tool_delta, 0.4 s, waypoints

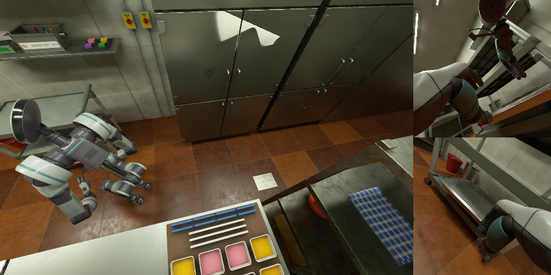R -1305 1594 679, -13 98 14, -64 -19 74, 18, tips 21 39 153, 30 77 154, 6 77 155. L -1353 1612 504, -61 36 71, 22 93 -28, 78, tips 21 -8 153, 30 -107 155, 6 -107 155. Base. Camera 1941, 2 82 57, 100 -3 0

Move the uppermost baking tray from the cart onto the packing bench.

R501500500499500498499t501499501i500500501m499500500 L500500500500500500499t500500500i500501500m500500500 B535561421
